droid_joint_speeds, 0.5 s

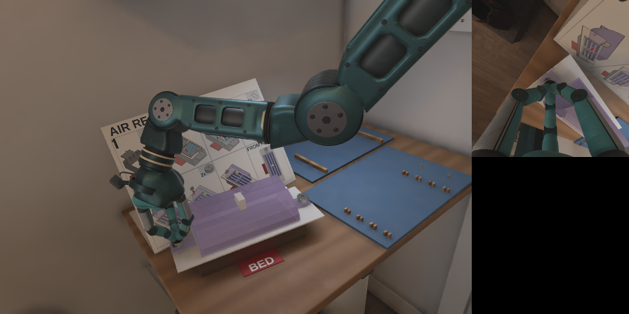R joints -48 30 65 33 -78 117, 365 398 90, 0 -6 -100, 33 -94 6, 0, tips 0 -6 152, 5 3 153, -6 3 152. Torso joints 803. Base. Camera -157 422 525, 83 -27 -49, -37 -92 -12

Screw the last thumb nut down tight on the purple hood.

[-0.05, -0.10, 0.08, -0.22, 0.37, 0.59, 0.71, 0.000, 0.000, -0.002, -0.002, -0.001, -0.004, 0.003, -0.001, -0.003, 0.000, 0.000, 0.000, 0.000]
